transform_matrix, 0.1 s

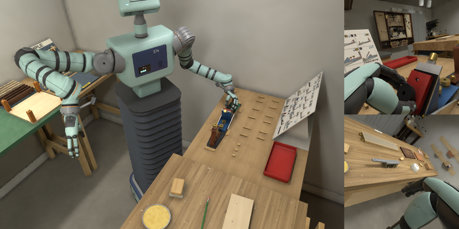R 396 -466 420, 0 1 -100, 87 -50 0, 81, tips 13 -10 103, 18 89 104, 3 90 105. L 215 431 74, 36 -60 -72, -93 -21 -29, 25, tips 14 -20 104, 20 -58 105, 5 -56 105. Base. Camera 1144 -491 1081, -68 37 -63, 51 86 -5
right matrix: 0.497 0.868 0.003 0.396 0.868 -0.497 0.005 -0.466 0.006 0.000 -1.000 0.420; gripper: 0.081; thumb: 0.013 -0.010 0.103; index: 0.018 0.089 0.104; middle: 0.003 0.090 0.105
left matrix: -0.023 -0.932 0.361 0.215 -0.773 -0.212 -0.598 0.431 0.634 -0.292 -0.716 0.074; gripper: 0.025; thumb: 0.014 -0.020 0.104; index: 0.020 -0.058 0.105; middle: 0.005 -0.056 0.105
base: 0.000 0.000 0.000

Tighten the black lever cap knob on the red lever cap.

right matrix: 0.497 0.868 0.005 0.396 0.868 -0.497 0.005 -0.466 0.006 0.002 -1.000 0.420
left matrix: -0.308 -0.879 0.365 0.215 -0.799 0.031 -0.601 0.431 0.517 -0.476 -0.711 0.074; gripper: 0.010; thumb: 0.014 -0.024 0.103; index: 0.020 -0.054 0.105; middle: 0.005 -0.053 0.104
